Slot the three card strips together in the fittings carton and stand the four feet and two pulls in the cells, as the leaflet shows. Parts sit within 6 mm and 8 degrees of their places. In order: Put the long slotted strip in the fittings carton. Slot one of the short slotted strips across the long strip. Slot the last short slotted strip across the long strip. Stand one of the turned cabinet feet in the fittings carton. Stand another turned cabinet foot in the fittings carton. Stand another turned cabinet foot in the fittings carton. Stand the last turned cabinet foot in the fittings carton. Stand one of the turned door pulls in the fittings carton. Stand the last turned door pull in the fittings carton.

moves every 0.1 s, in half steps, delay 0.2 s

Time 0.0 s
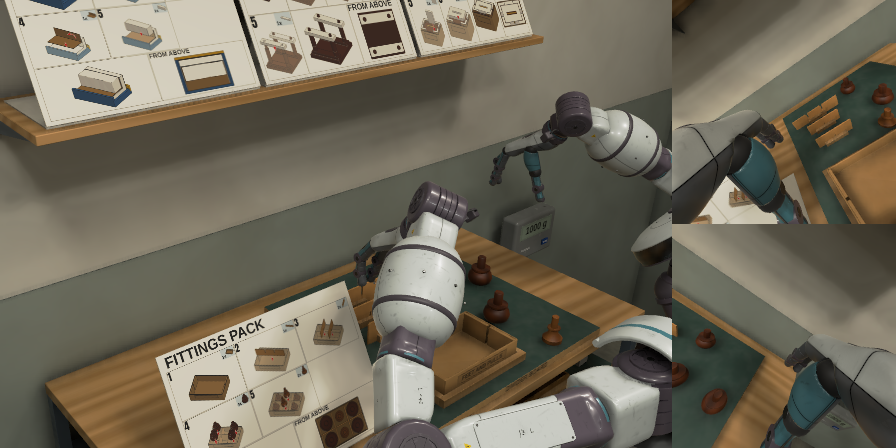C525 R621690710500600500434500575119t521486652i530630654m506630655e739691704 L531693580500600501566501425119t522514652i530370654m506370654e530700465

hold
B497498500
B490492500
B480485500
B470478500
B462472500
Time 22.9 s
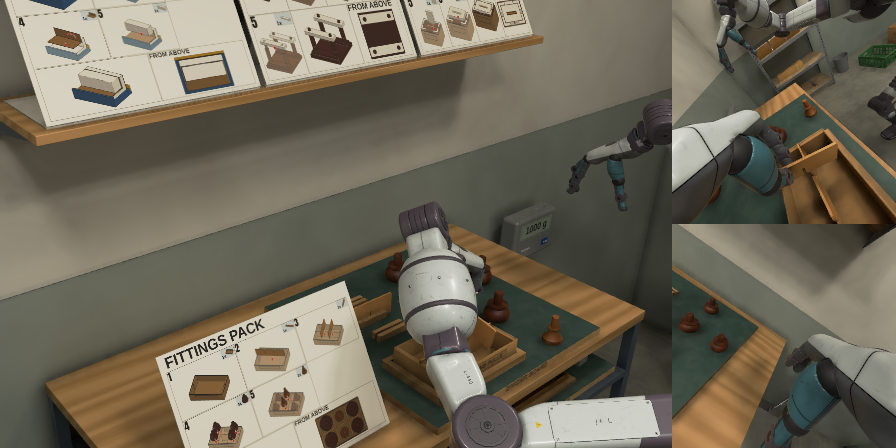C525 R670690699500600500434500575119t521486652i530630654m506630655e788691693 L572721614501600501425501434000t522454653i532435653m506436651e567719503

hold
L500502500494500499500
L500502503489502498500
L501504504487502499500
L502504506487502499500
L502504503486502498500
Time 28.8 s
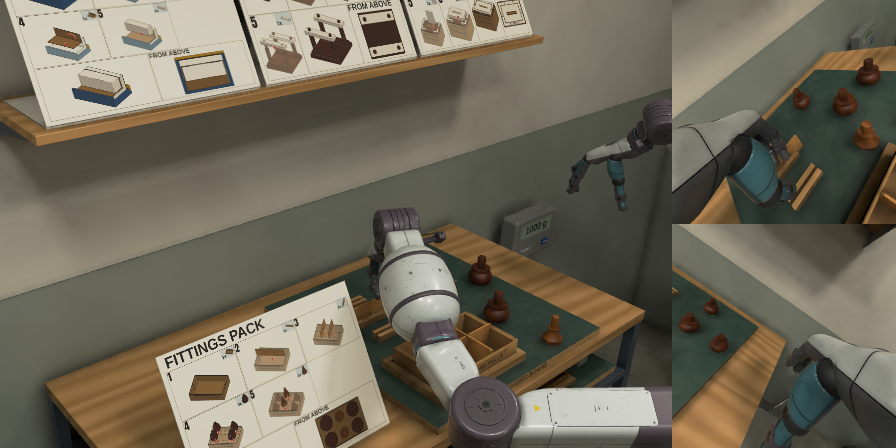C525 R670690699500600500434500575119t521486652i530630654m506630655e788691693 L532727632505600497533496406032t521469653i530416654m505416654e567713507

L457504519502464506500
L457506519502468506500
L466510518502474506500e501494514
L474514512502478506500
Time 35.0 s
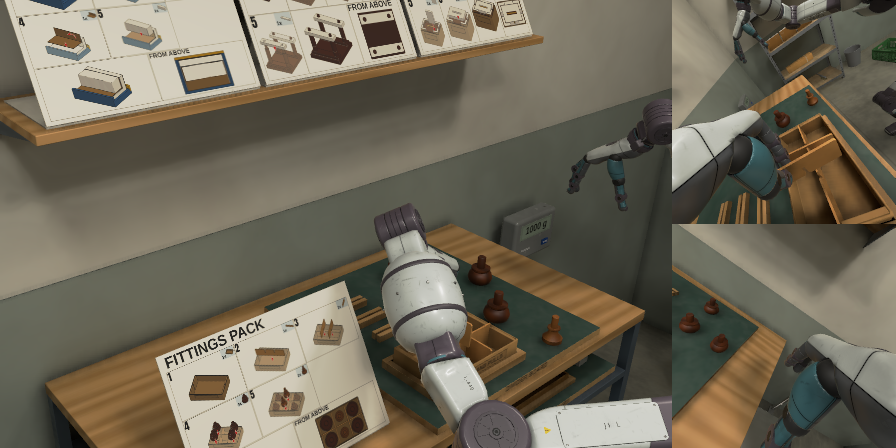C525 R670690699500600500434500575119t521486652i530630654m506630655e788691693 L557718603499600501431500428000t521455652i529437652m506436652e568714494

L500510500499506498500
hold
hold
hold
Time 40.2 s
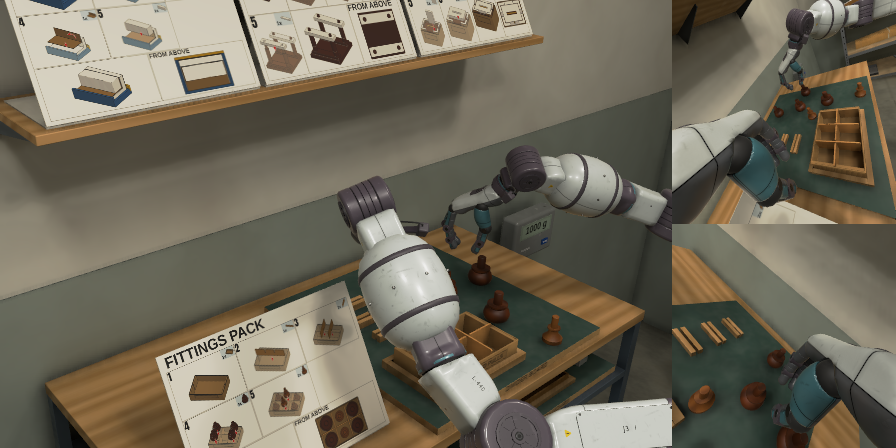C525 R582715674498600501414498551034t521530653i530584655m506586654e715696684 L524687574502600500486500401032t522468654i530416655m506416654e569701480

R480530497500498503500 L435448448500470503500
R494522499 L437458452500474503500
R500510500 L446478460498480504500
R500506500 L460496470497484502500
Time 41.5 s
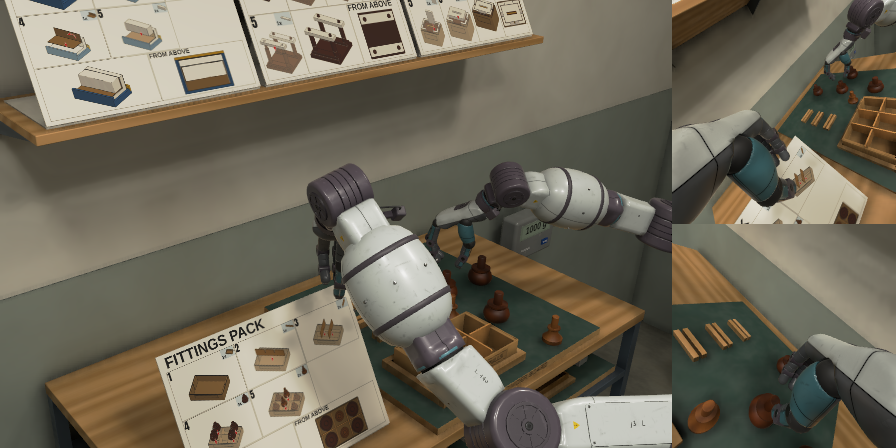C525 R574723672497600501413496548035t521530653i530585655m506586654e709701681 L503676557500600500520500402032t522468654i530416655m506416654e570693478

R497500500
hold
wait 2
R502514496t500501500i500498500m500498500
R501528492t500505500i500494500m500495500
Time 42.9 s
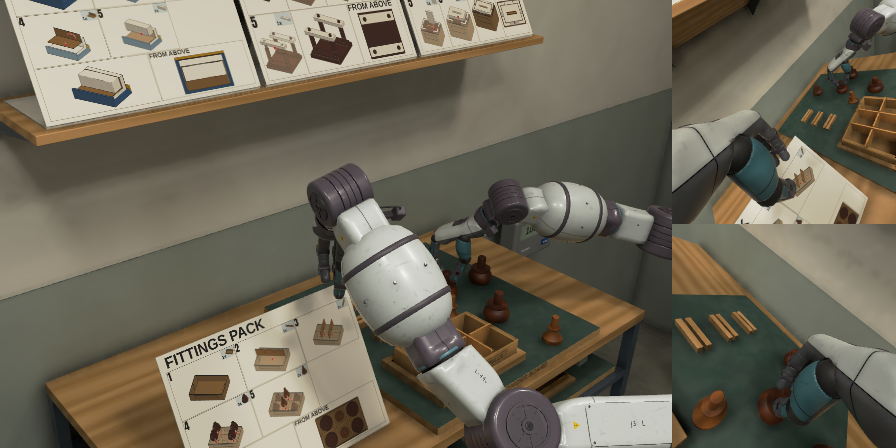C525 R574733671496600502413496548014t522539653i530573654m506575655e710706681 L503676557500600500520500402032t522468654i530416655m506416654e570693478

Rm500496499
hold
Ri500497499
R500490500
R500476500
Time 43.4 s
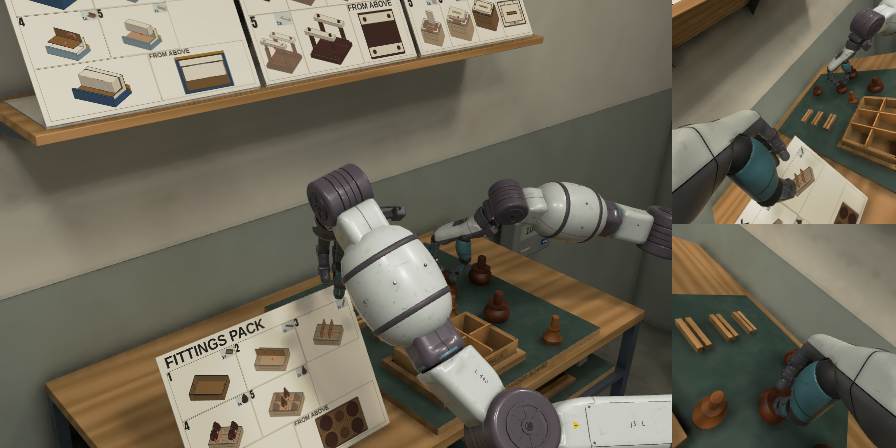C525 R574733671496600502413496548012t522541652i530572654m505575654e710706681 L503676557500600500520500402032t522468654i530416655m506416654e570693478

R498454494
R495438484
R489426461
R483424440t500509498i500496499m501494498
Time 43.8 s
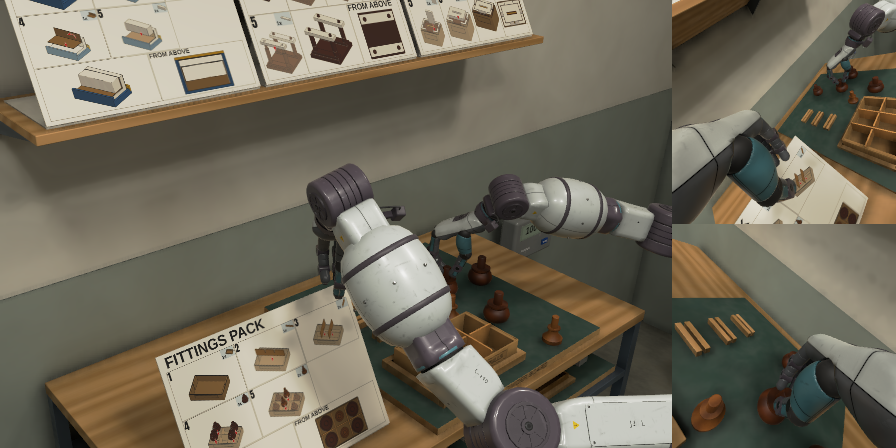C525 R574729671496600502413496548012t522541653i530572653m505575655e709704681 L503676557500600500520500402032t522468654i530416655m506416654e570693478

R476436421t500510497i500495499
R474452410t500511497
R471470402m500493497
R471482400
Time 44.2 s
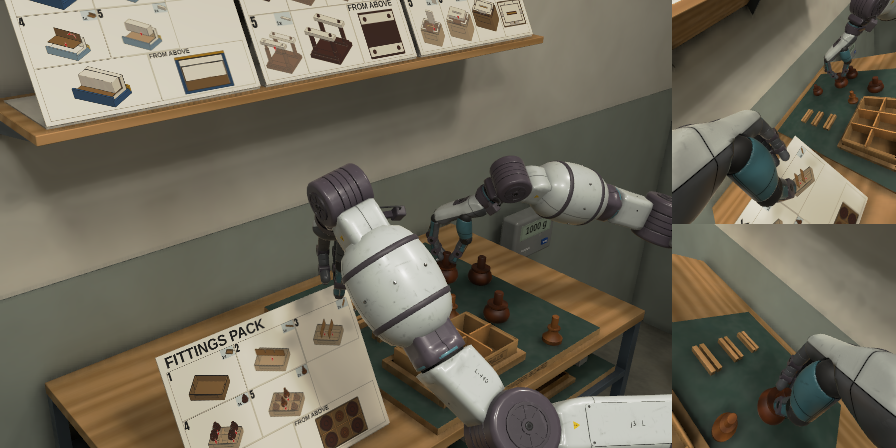C525 R570713657496600502413495548011t522542653i530572654m506575655e700693675 L503676557500600500520500402032t522468654i530416655m506416654e570693478

R470490398
R470494398
R470500398
R470502398
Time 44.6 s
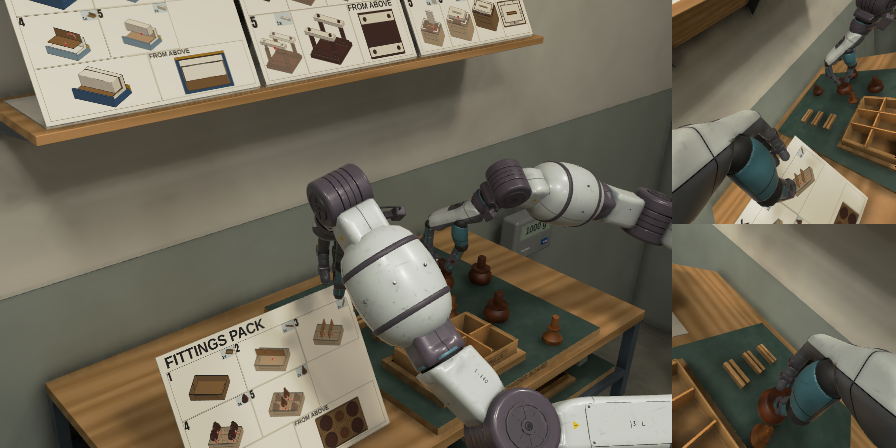C525 R565709639496600502413496548011t522542653i530571654m505575655e692690669 L503676557500600500520500402032t522468654i530416655m506416654e570693478

R470504398
R470504398e455462446
R471506402e468430446 Le499498496
R474504410e477412445
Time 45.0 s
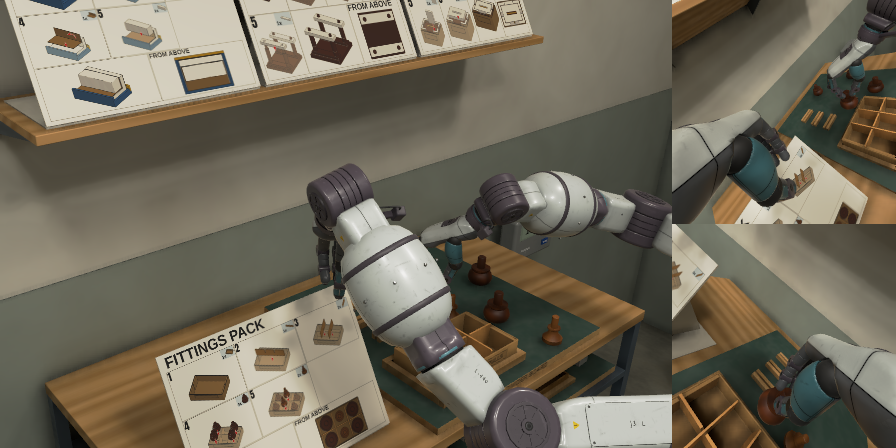C525 R558710615496600502413496548011t522542653i530571654m505575655e679685656 L503676557500600500520500402032t522468654i530416655m506416654e570693478

R480510425e481428450
R484510445e485448459
R489512468e491478477
R495512486e497494492
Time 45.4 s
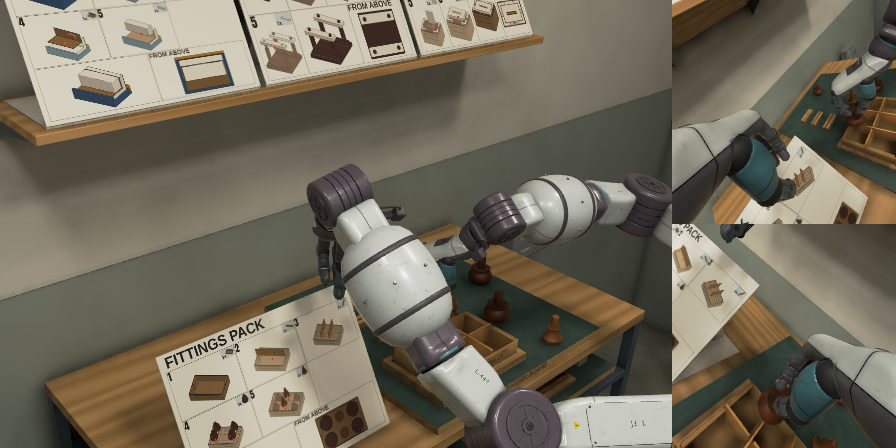C525 R553712599497600502413496548011t522542653i530571654m505575655e676672647 L503676557500600500520500402032t522468654i530416655m506416654e570693478

Re501502502
R500502500
Rt499511497
hold
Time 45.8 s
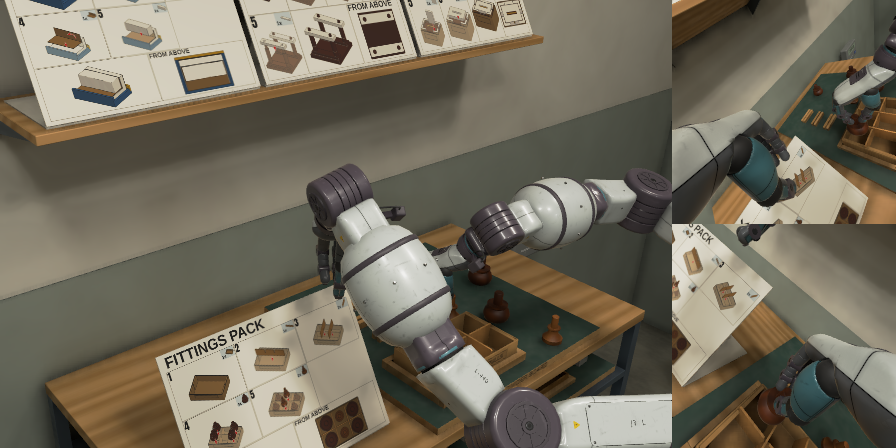C525 R551714594496600502413496548011t522542653i530571654m505575655e674669644 L503676557500600500520500402032t522468654i530416655m506416654e570693478

R500500500
hold
hold
hold
R503510500501500502500
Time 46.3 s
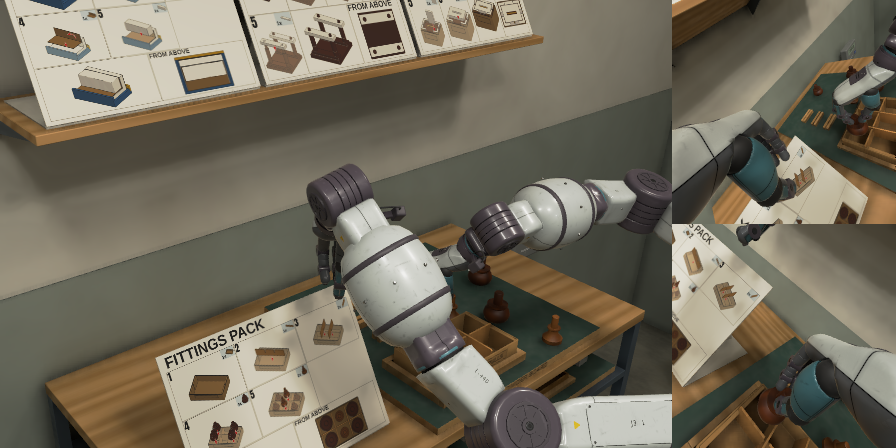C525 R551714594496600502413496548010t522542653i530571654m505575655e674669644 L503676557500600500520500402032t522468654i530416655m506416654e570693478

R501524502501498504500
R501544502499500506500i499496499m501492497
R500558503
R500562503500500503500
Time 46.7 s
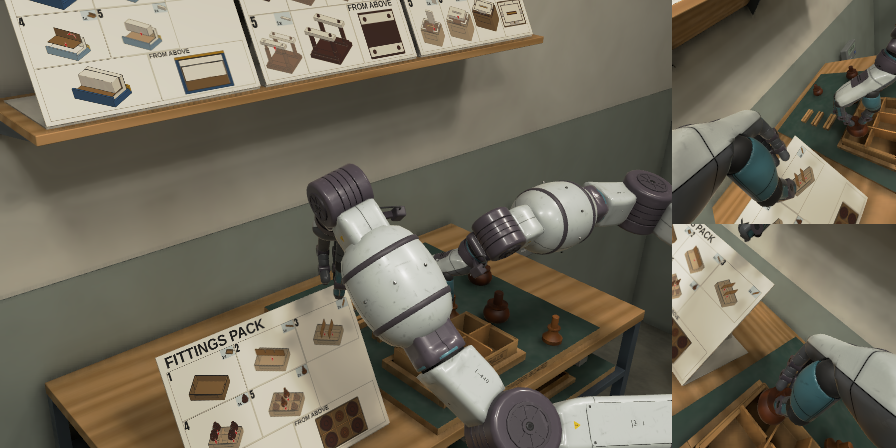C525 R551718595494600502412494548010t522542653i530571654m505575655e675671645 L503676557500600500520500402032t522468654i530416655m506416654e570693478

R498556501
R500542500
R502526499
R500514500
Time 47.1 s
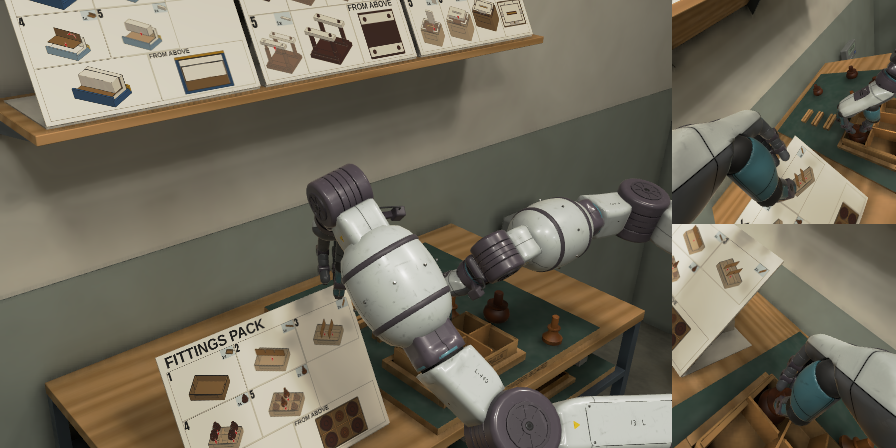C525 R551730595493600502413493548011t522542653i530571654m505575655e675677648 L503676557500600500520500402032t522468654i530416655m506416654e570693478

R501508502
hold
hold
hold
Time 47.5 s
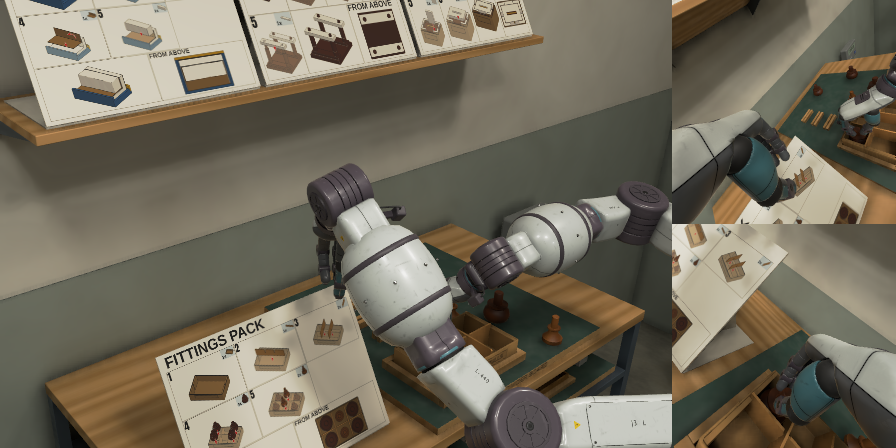C525 R551732595492600502413493548011t522542653i530571654m505575655e674679648 L503676557500600500520500402032t522468654i530416655m506416654e570693478

R500500500
hold
Rt498511496m501492496
hold
R500500500
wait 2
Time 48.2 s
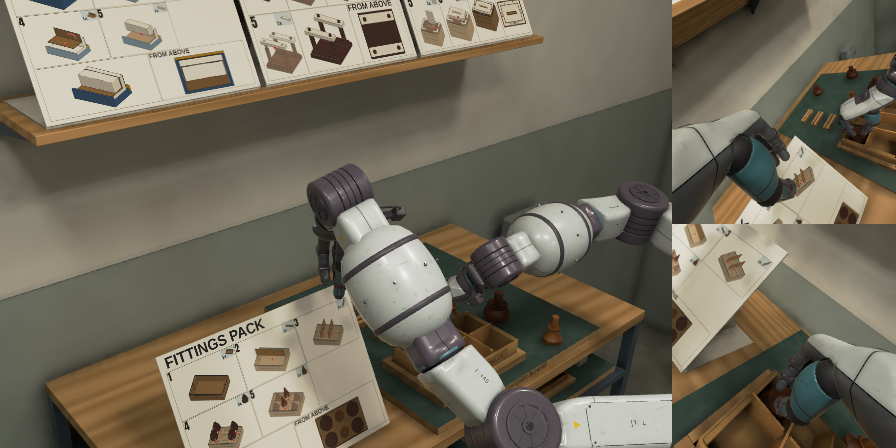C525 R551732595493600502413493548011t521542652i530571654m505575654e674678648 L503676557500600500520500402032t522468654i530416655m506416654e570693478

hold
R498502501t499508498i500498499m501494498
R498504501t500502500i500499500m500498500
Rt500499500i500501500m500501500
R500500500
R500492500t500499500i500501500
R500480500i500502500m500501500
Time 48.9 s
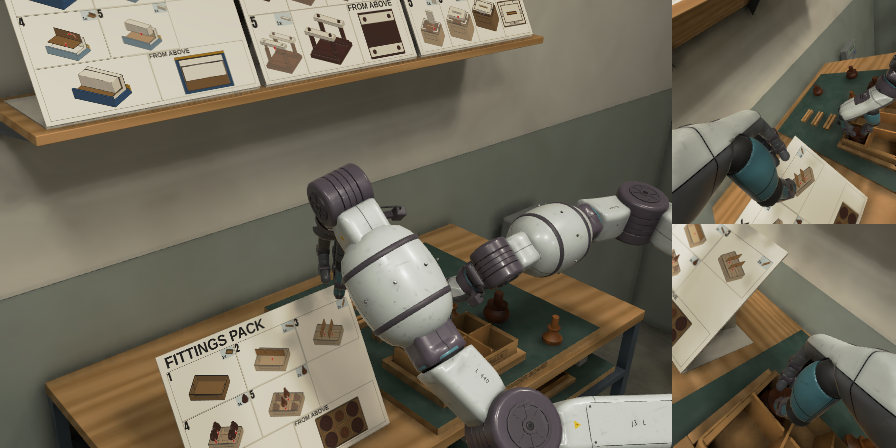C525 R551733595492600502413493548013t521540653i530572654m505576655e674679648 L503676557500600500520500402032t522468654i530416655m506416654e570693478

R500464500t500497500i500504500m500503500
R500454503t500492499i500509500m500508499
R500458520t500491500i500511501m500508500
R496468542t500495501m500505500
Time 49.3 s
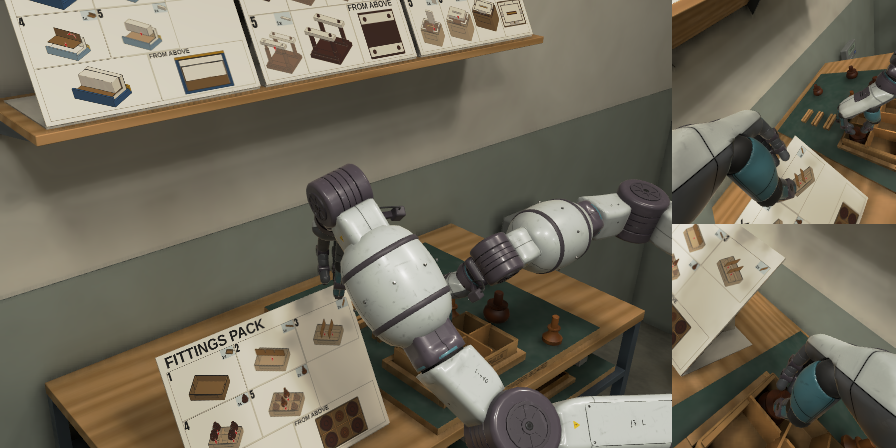C525 R551727595492600502413493548019t521538653i530575654m505579655e675675647 L503676557500600500520500402032t522468654i530416655m506416654e570693478

R495478571t500498501
R493482592499500498500
R492488605
R492492608
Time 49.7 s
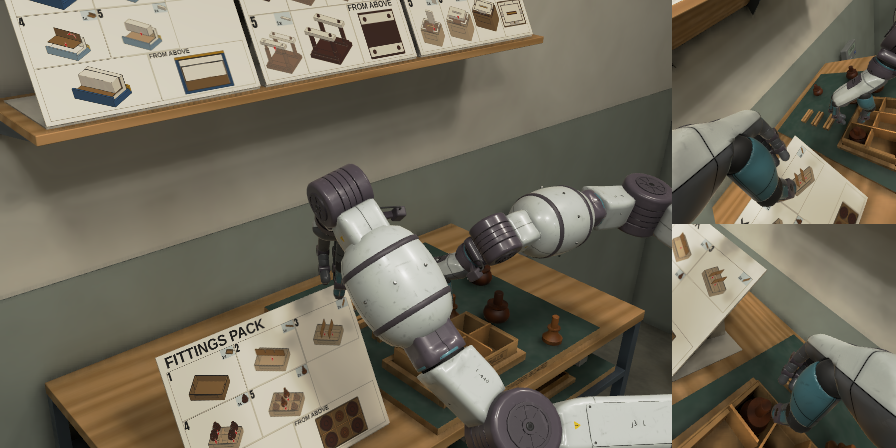C525 R550721605493600502413493548034t521531653i530585655m505585654e679674652 L503676557500600500520500402032t522468654i530416655m506416654e570693478

R494494606502500499500
R495496608
R493498609
R492500610500500500500
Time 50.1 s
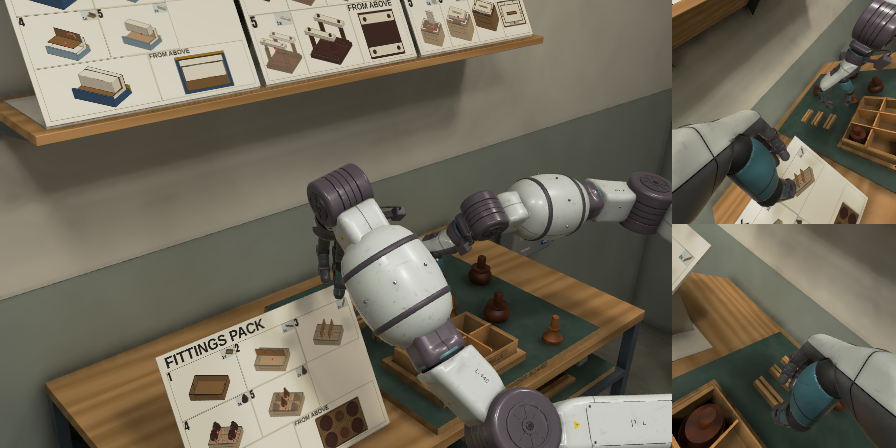C525 R549719628494600502412494548034t521531653i530585655m505585654e684676658 L503676557500600500520500402032t522468654i530416655m506416654e570693478

R492500608
R492500608500500500500
R492500608502500499500
R492502608
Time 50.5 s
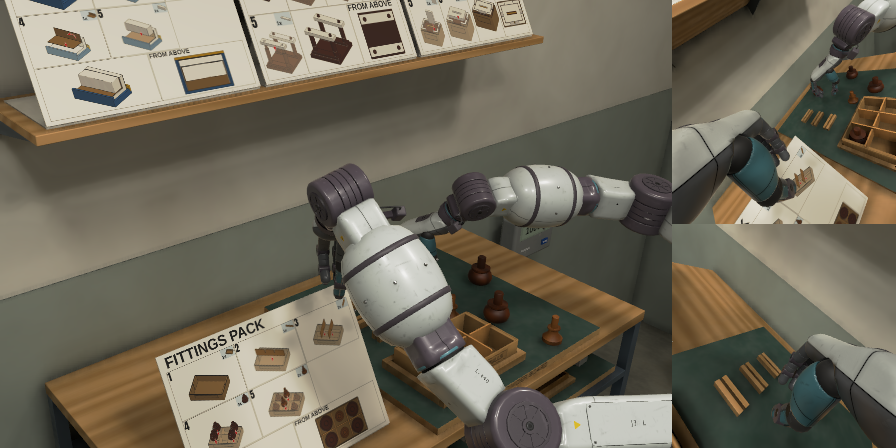C525 R547719648495600502412495548034t521531653i530585655m505585654e686679661 L503676557500600500520500402032t522468654i530416655m506416654e570693478

R492504608
R494506606500500500500
R493506599
R495508588502500499500
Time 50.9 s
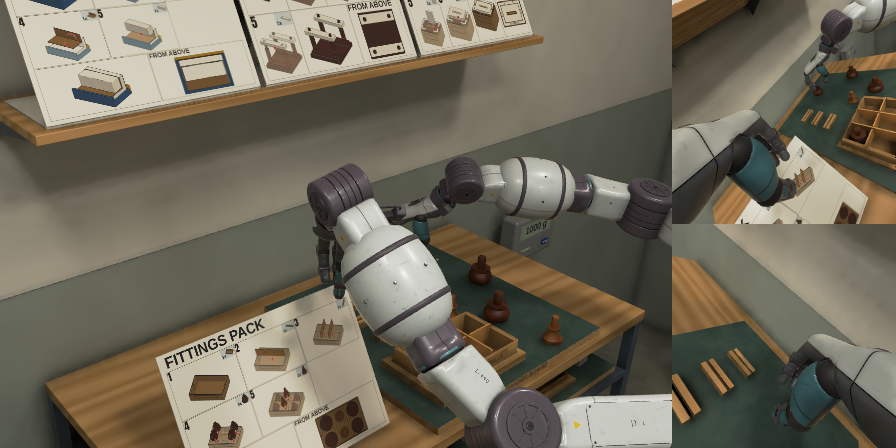C525 R546719671496600502412495548034t521531653i530585655m505585654e686682661 L503676557500600500520500402032t522468654i530416655m506416654e570693478

R495510571
R497512550
R496514525
R499514508
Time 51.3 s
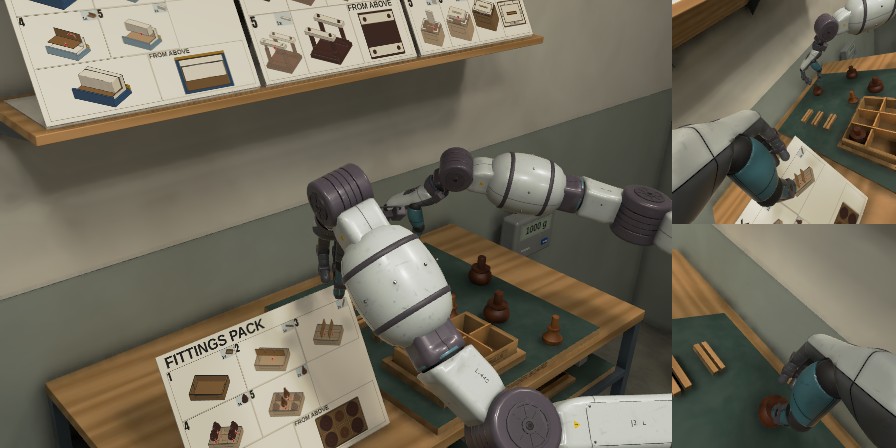C525 R544721691497600501412496547034t521531653i530585655m505585654e681685657 L503676557500600500520500402032t522468654i530416655m506416654e570693478

R500510500
R500506500
hold
hold
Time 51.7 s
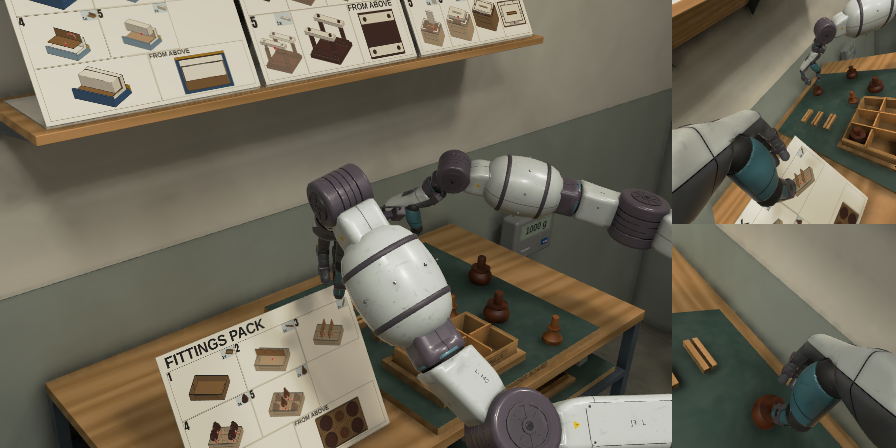C525 R544724693496600502412496547034t521531653i530585655m505585654e681687658 L503676557500600500520500402032t522468654i530416655m506416654e570693478

hold
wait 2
R503500500
hold
hold
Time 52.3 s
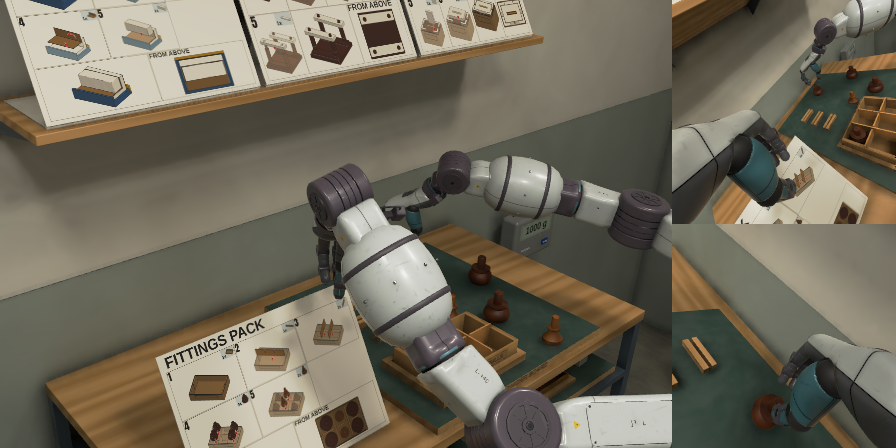C525 R544724693496600502412496548034t521531653i530585655m505585654e681687658 L503676557500600500520500402032t522468654i530416655m506416654e570693478

hold
hold
R500512500t500505500i500495500m500496500
R501526502498502501500t500508500i500492500m500493500
R502538503t500511500m500490500
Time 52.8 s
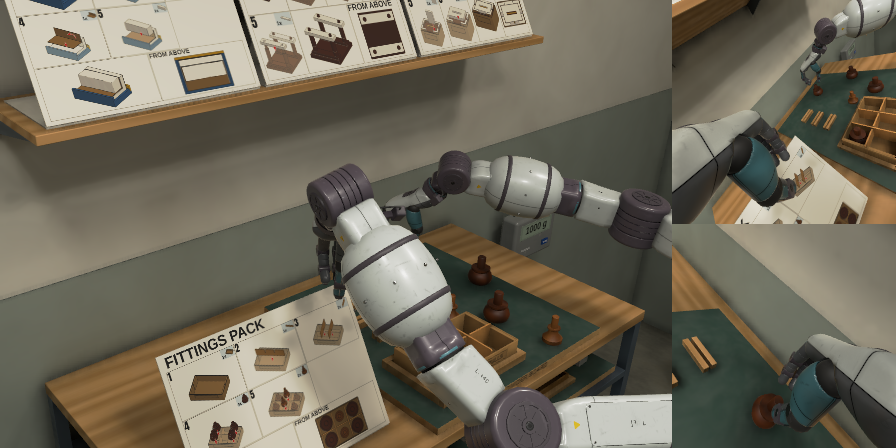C525 R544724693496600502412496548034t521531653i530585655m505585654e681687658 L503676557500600500520500402032t522468654i530416655m506416654e570693478

R501540502t500505500i500493500m500495500
R500532500t500505500i500495500m500495500
R499518498t500502499i500497499m500499499
R500508500t501507498i500496498m501497499
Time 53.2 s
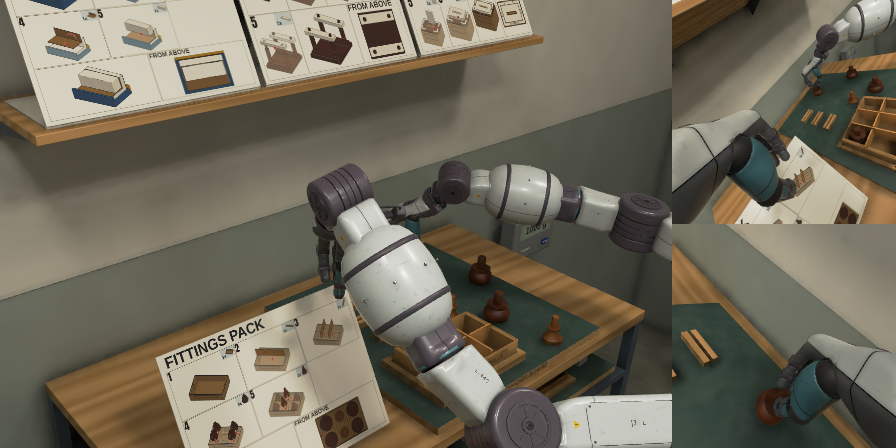C525 R545732693496600502413496548015t521540654i530575655m505576655e683691660 L503676557500600500520500402032t522468654i530416655m506416654e570693478

Rt501510497i500496498m501497498
hold
Rm500496499
R500502500t501508498
Rt501509497i499495498
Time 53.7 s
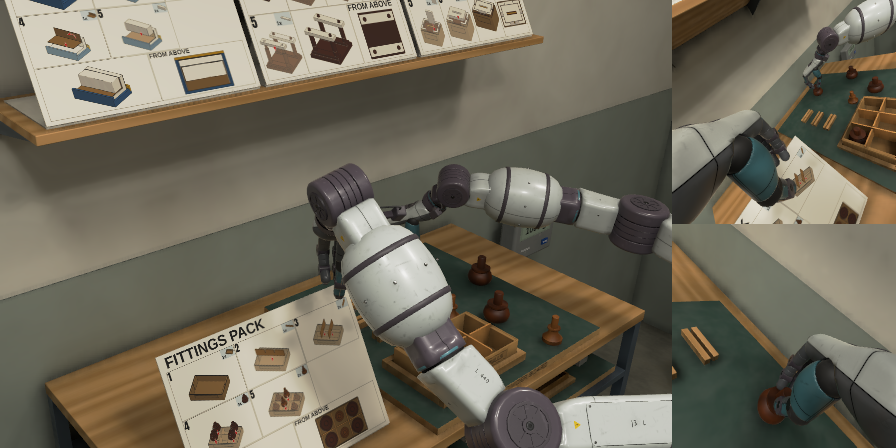C525 R545733693496600502413495548012t522542653i530573654m506576654e683691660 L503676557500600500520500402032t522468654i530416655m506416654e570693478

R500500500t501511496i499494498m500495498
R500492497t501512496
R501482492t500507498i500496499m500496498
R506470471
R510462446
R514460421
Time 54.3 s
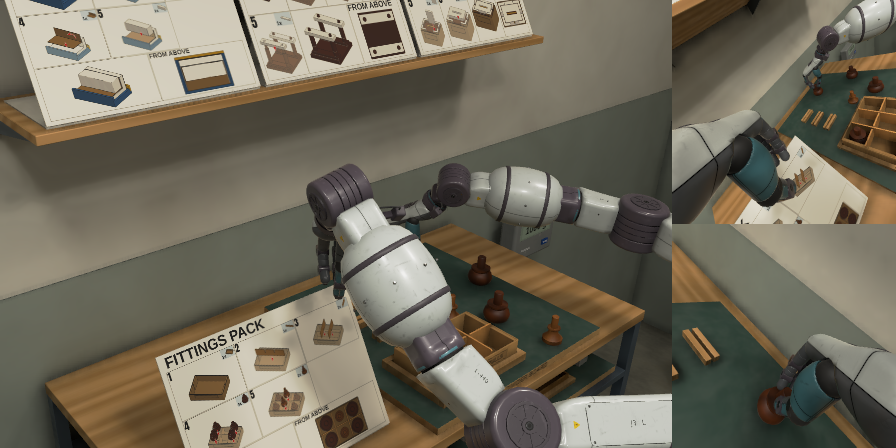C525 R545732692496600502413496548012t522542652i530573654m505576654e683690661 L503676557500600500520500402032t522468654i530416655m506416654e570693478

R515462405t500509498
R517468398t500510497i500494498m501495498
R516470394t501512496
R516474394
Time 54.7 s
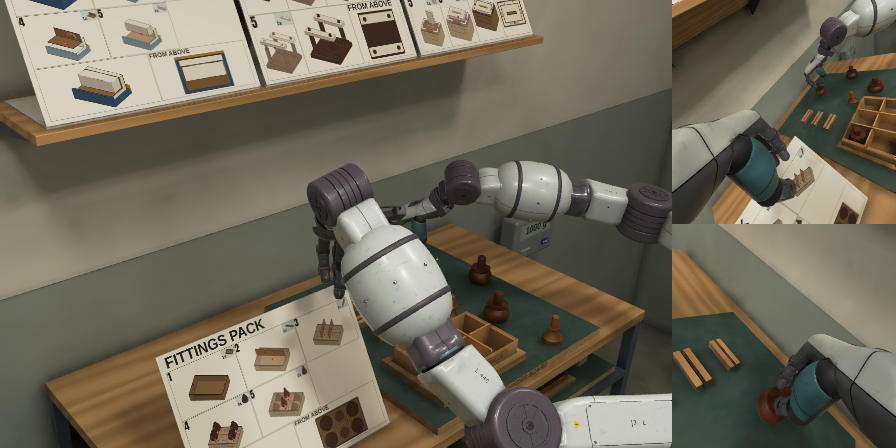C525 R548723675495600502413495548012t522542653i530573654m505576654e689683664 L503676557500600500520500402032t522468654i530416655m506416654e570693478

R515472395i499493498m500494498
R516476394
R518476393
R518478393
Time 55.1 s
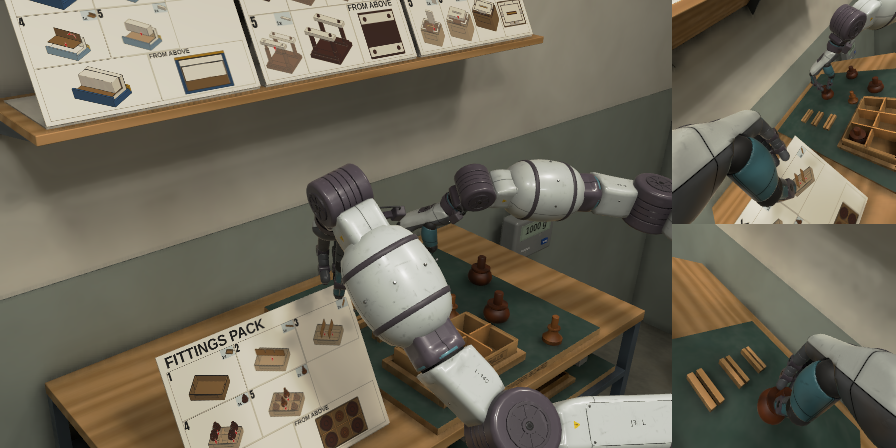C525 R551718655495600502413495548011t522543652i530573654m505576654e690679664 L503676557500600500520500402032t522468654i530416655m506416654e570693478

R516478394
R515478392
R515480392
R518482393
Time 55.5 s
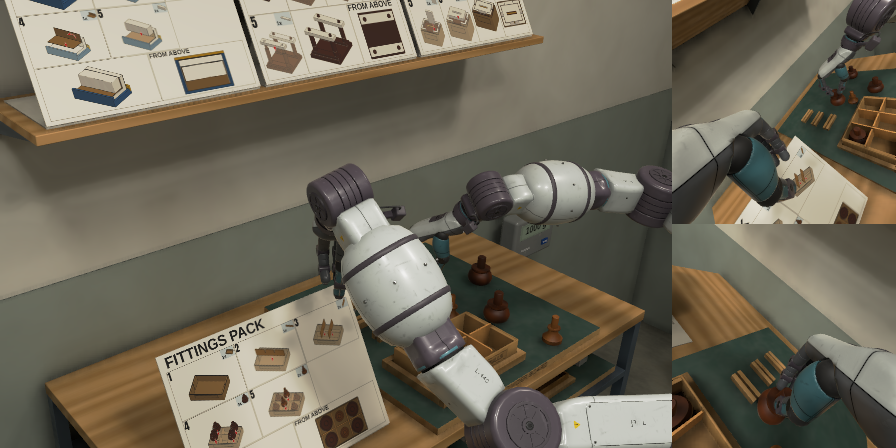C525 R555714633495600502413495548011t522542652i530573654m505575654e688673661 L503676557500600500520500402032t522468654i530416655m506416654e570693478

R518484393
R518486393t500512497i500494498
R518490393502498499500
R518496395
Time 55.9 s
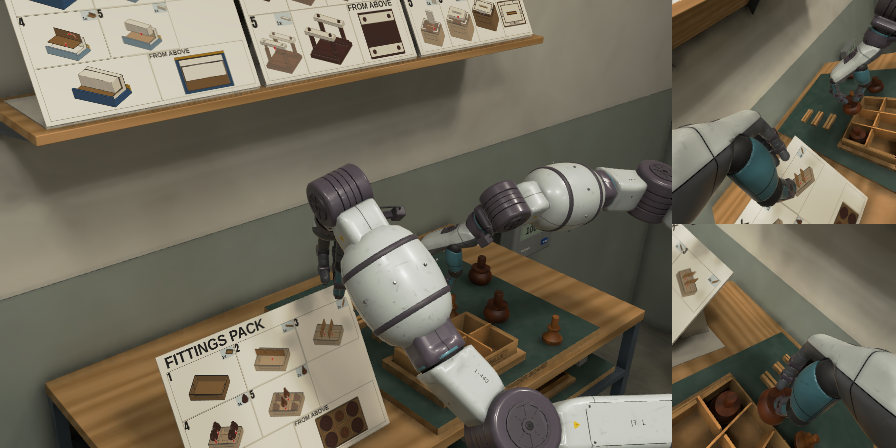C525 R559710611496600502413495548011t522542652i530573654m505576654e684668655 L503676557500600500520500402032t522468654i530416655m506416654e570693478

R515504402
R512514422
R510522443
R506526468
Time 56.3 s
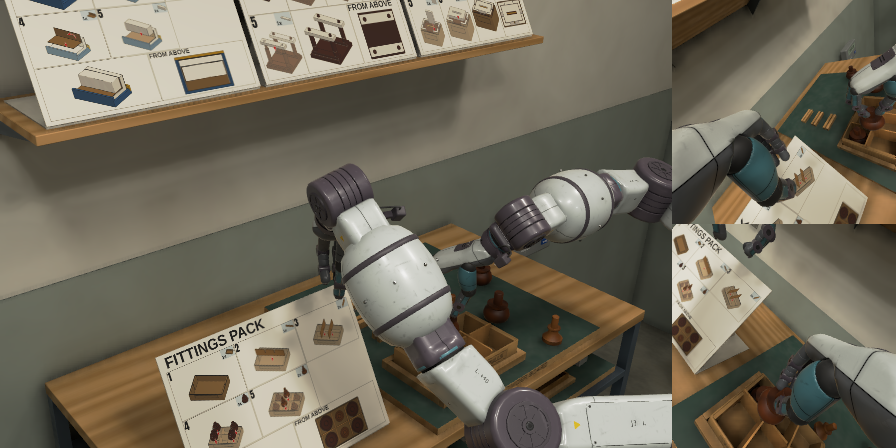C525 R563710586496600503412495548011t522542653i530573654m505576654e678664646 L503676557500600500520500402032t522468654i530416655m506416654e570693478

R502520489
R500512500
hold
hold
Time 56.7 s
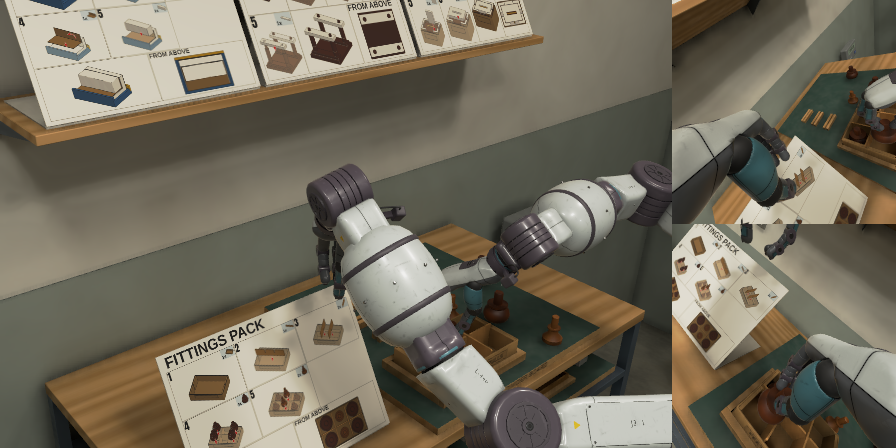C525 R564714581496600503412495548011t522543653i530573654m505576654e676665644 L503676557500600500520500402032t522468654i530416655m506416654e570693478

hold
R500500500
Rt499511496m501494497
hold
hold
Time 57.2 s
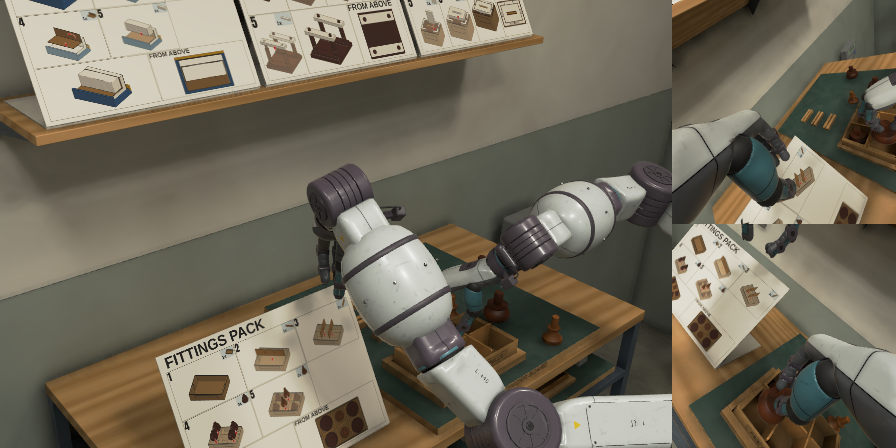C525 R564715581496600502412496548011t522543653i530573654m505576654e676665644 L503676557500600500520500402032t522468654i530416655m506416654e570693478

R502510499501500502500
R502522499501500504500
R502542499501500504500
R500554500501500504500
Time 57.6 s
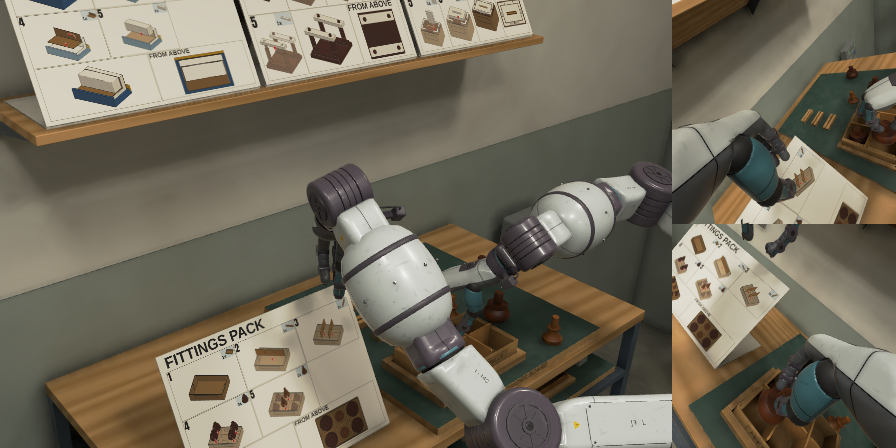C525 R564716581495600503412495548011t521542652i530573654m505576654e676666645 L503676557500600500520500402032t522468654i530416655m506416654e570693478

R500562500
R499556498
R500542500
R500526500
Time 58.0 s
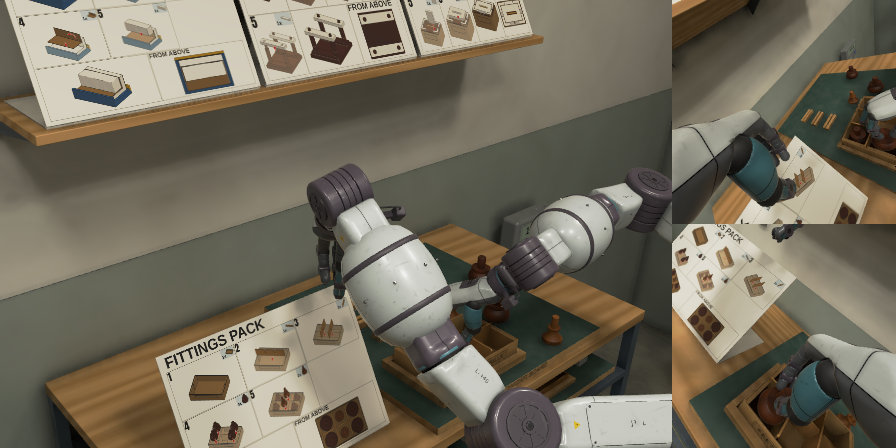C525 R564727581493600503412492547011t521542652i530573654m505576654e675672647 L503676557500600500520500402032t522468654i530416655m506416654e570693478

R500512500
R500508500
hold
hold
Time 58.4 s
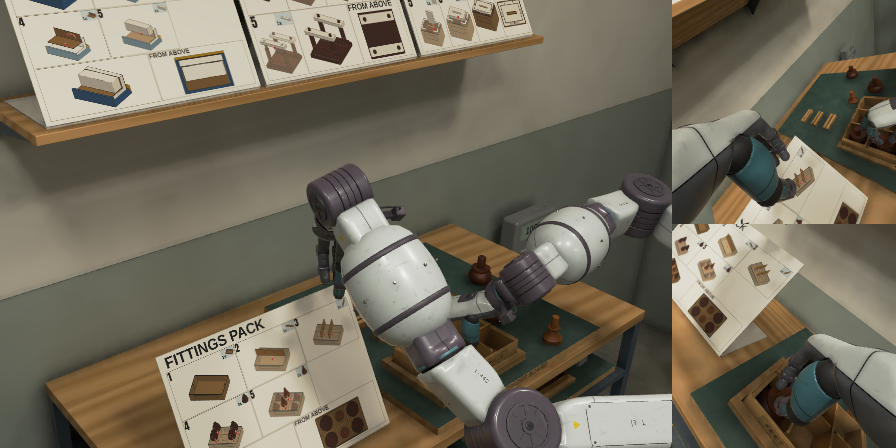C525 R564732581493600503412492548011t521542652i530573654m505576654e675674647 L503676557500600500520500402032t522468654i530416655m506416654e570693478

R500500500
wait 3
R500502500t500509498i500495499
R500504500t500504499i500498499m500497499
Rt500499500i500501500m500501500
R500500500
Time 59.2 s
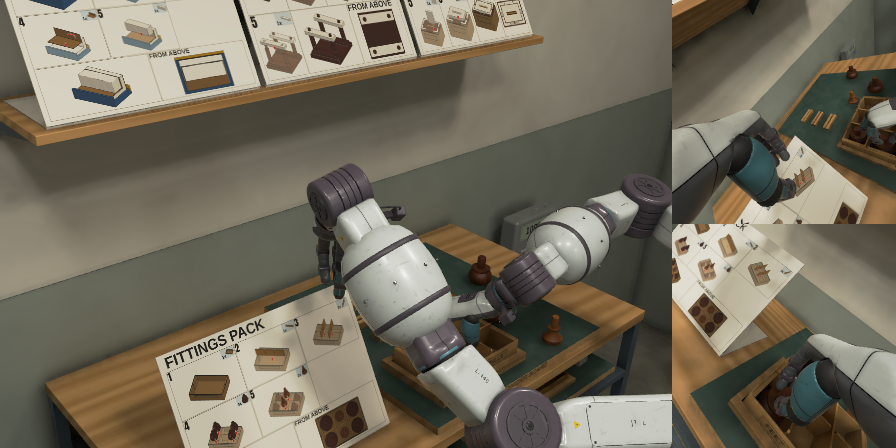C525 R564732581493600503412492548013t521542652i530573654m505577654e675674647 L503676557500600500520500402032t522468654i530416655m506416654e570693478

R500492500i500501500m500501500
R500478500t500499500i500501500m500501500
R501462502t500498500i500503500m500502500
R504454505t500493500i500507500m500506500
R511458525t500492500i500509500m500507500
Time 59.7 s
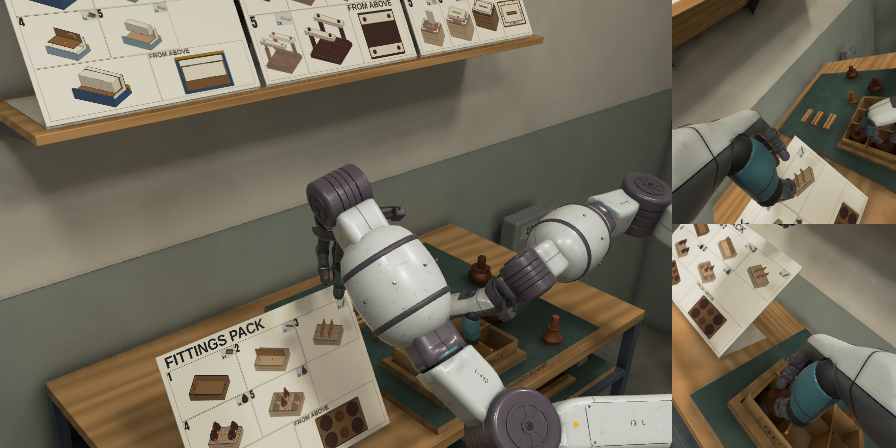C525 R564729581493600503412492547017t521540653i530575654m505579654e675672647 L503676557500600500520500402032t522468654i530416655m506416654e570693478

R517468550i500507500
R524476579t501496500
R531480599i500502500m501500500
R535486608499500498500
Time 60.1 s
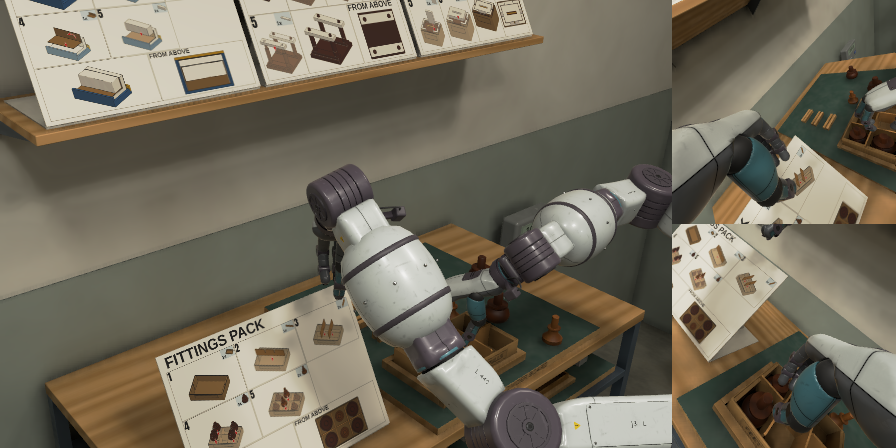C525 R567721590493600503412492547032t521532652i530584654m505585654e682669653 L503676557500600500520500402032t522468654i530416655m506416654e570693478

R536490607t500499501
R535492606
R535492608500500497500
R533494610
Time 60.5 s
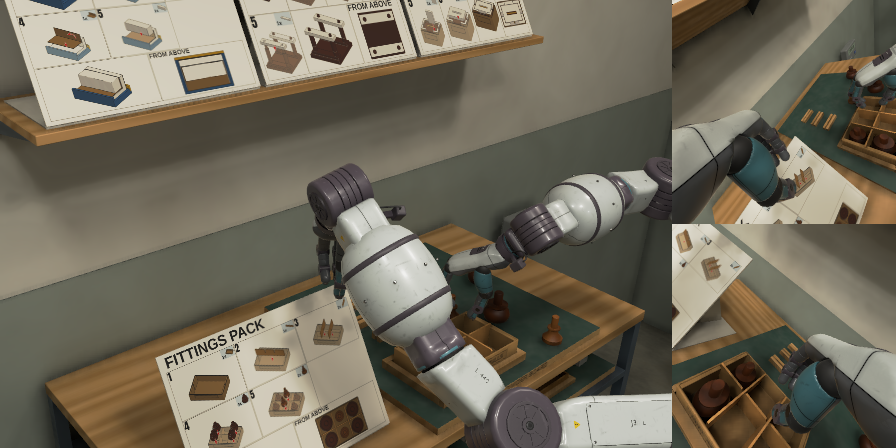C525 R573719610493600503412493547034t521530653i530585654m506585654e692669663 L503676557500600500520500402032t522468654i530416655m506416654e570693478

R534496611
R536498610499502498500
R536496610
R535496608
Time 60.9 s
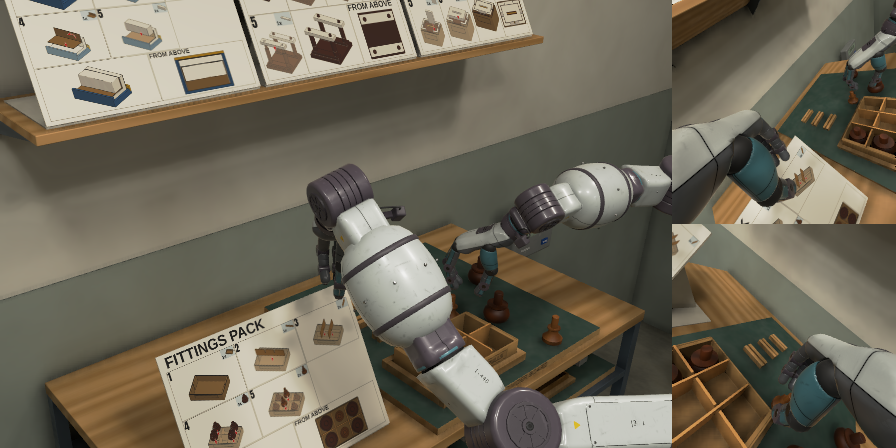C525 R580718633494600503412493547034t521530653i530585654m506585654e707672674 L503676557500600500520500402032t522468654i530416655m506416654e570693478

R535498608500500497500
R535502608e557510527
R535502608e559512526
R536502610e561514525
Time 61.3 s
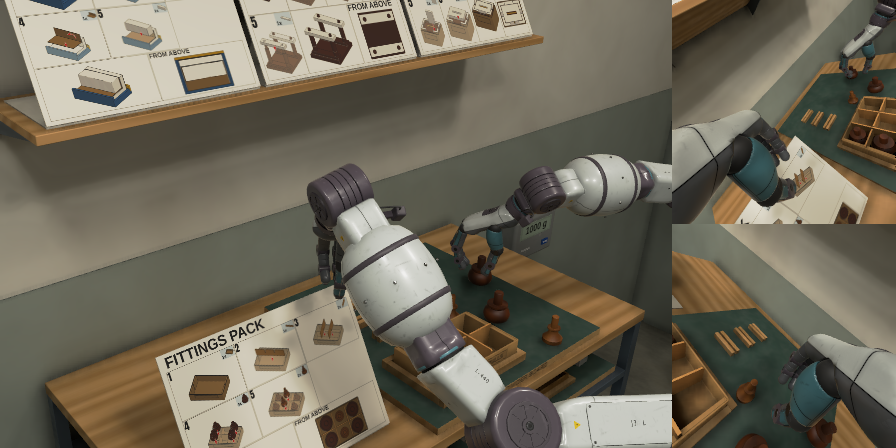C525 R589717658496600503412495548034t521530653i530585654m506585654e723675684 L503676557500600500520500402032t522468654i530416655m506416654e570693478

R535506608499500498500
R533508602
R529514593
R523520572
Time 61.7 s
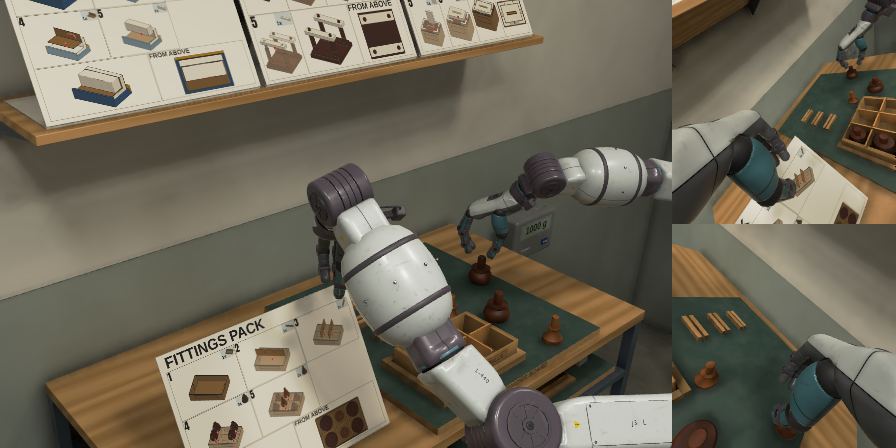C525 R596718681496600502412496548034t521530653i530585654m506585654e734679688 L503676557500600500520500402032t522468654i530416655m506416654e571693477

R517524550
R509520526
R502518509
R500512500
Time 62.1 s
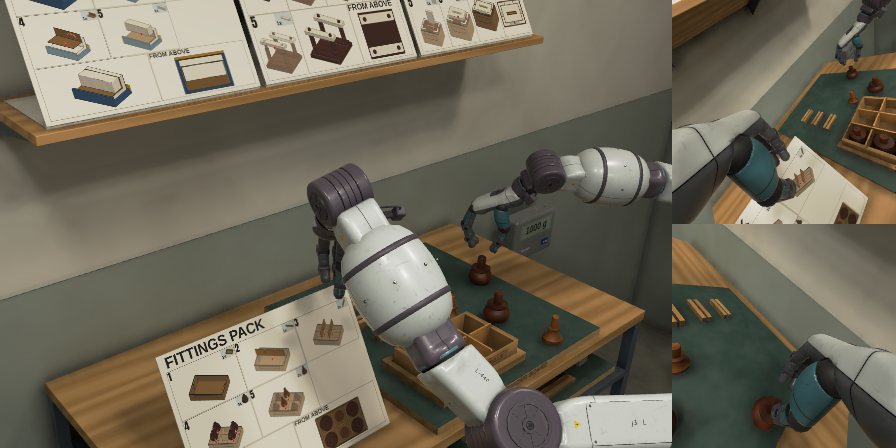C525 R600722692496600502412496548034t521530653i530585654m506585654e739683690 L503676557500600500520500402032t522468654i530416655m506416654e570693478

R499506498
hold
hold
hold
R502514499t500504500i500498501m500497500
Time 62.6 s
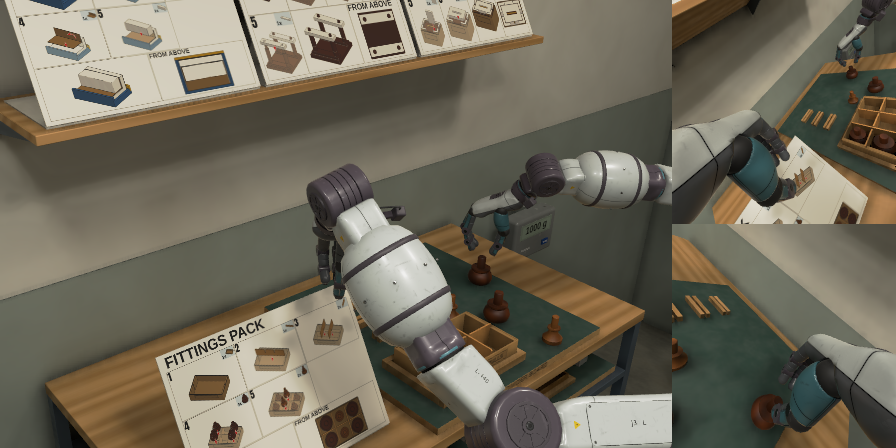C525 R599724692496600502412496548034t521530653i530585654m506585654e739684691 L503676557500600500520500402032t522468654i530416655m506416654e570693478

R502526499t500508500i500495501m500493500
R503538500t500511500i500492500m500491500
R501536502t500505500m500495500
R502532499t500505500i500494500m500495500
R500520497499500498500t500501500i500495500m500496500
